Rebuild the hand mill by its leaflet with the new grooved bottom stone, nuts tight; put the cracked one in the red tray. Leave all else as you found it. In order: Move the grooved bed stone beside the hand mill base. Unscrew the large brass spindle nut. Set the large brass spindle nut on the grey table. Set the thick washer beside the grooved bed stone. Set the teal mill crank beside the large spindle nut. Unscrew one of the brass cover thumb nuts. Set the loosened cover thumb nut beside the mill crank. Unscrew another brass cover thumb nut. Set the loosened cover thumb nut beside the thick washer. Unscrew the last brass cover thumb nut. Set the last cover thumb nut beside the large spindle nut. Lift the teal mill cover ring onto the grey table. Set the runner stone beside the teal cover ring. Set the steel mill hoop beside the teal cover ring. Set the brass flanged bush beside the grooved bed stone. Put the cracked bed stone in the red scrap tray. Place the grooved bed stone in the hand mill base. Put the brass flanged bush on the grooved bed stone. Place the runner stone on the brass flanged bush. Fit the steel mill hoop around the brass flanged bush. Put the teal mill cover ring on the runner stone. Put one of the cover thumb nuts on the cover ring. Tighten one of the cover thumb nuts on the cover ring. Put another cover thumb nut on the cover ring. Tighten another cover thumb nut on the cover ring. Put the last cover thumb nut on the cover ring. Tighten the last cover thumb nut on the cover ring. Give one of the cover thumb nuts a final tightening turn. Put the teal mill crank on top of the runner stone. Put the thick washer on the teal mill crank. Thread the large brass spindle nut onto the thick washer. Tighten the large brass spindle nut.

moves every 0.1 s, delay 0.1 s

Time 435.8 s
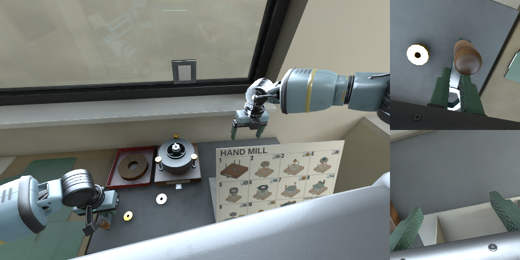C545 R555619362500600500600500508098e607538311 L428648298500600500403500477015e372574253 E488545

L541468536499473500500
L541470536499473500500
L543471536500472500500
L543473537500472500500
L544474537500472499500
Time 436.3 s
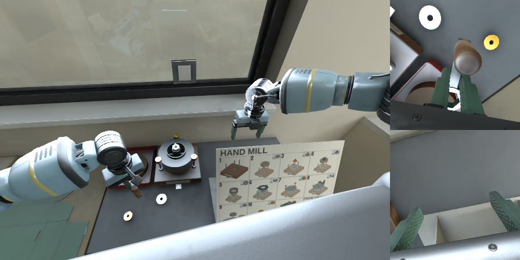C545 R555619362500600500600500508098e607538311 L450632317501600499426500433015e390575275 E488545

L544475538500471499500
L544476538500471499500e546489532
L544477539501471499500
L544479538501471500500
L545483538500471500500
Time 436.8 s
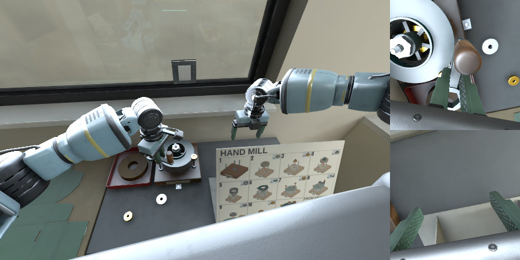C545 R555619361500600500600500508098e607538311 L473619338502600499471500404015e417570291 E488545

L541488536501473499500
L531500528501479499500
L517512517501488500500
L506518508501495500500
L501517502
